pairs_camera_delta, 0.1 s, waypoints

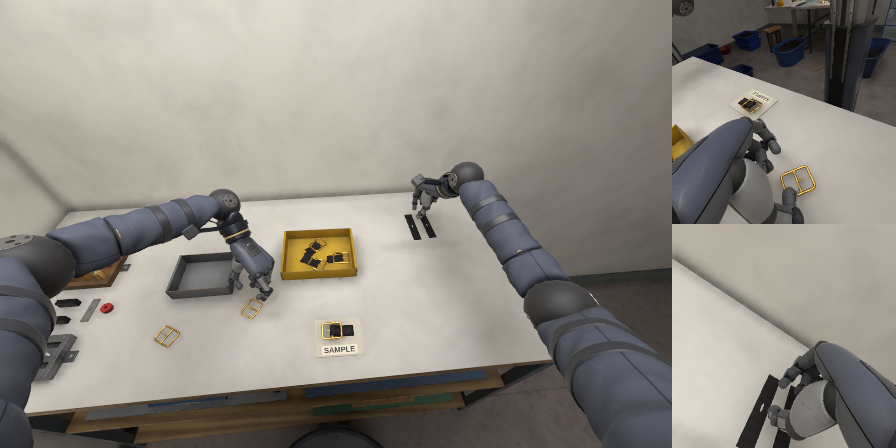R 250 -42 804, -11 71 70, -10 -71 70, 13, tips 15 27 124, 15 66 126, 6 44 74, -10 41 66, -21 39 60. L -207 170 625, -19 90 39, -89 -33 32, 28, tips 16 -17 107, 16 -76 108, 6 -44 74, -10 -40 66, -22 -39 60. Base. Head 0 46. Camera 621, 0 -69 -72

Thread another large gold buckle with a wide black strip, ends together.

R: position x=+0 y=+30 z=+31 rotation rx=-0.1 ry=+0.0 rz=+0.0 thumb thumb_x=+0 thumb_y=+0 thumb_z=+0 index index_x=+0 index_y=+0 index_z=-1 middle middle_x=+0 middle_y=+0 middle_z=+0 ring ring_x=+0 ring_y=+0 ring_z=+0 little little_x=+0 little_y=+0 little_z=+0 | L: position x=+0 y=+26 z=+27 rotation rx=-0.1 ry=+0.0 rz=+0.0 thumb thumb_x=+1 thumb_y=+1 thumb_z=+0 index index_x=+0 index_y=+0 index_z=+0 middle middle_x=+0 middle_y=+0 middle_z=+0 ring ring_x=+0 ring_y=+0 ring_z=+0 little little_x=+1 little_y=+0 little_z=+0 | base forward=+0 left=+0 turn_left=+0.0 | head pan=+0.0 tilt=-0.3
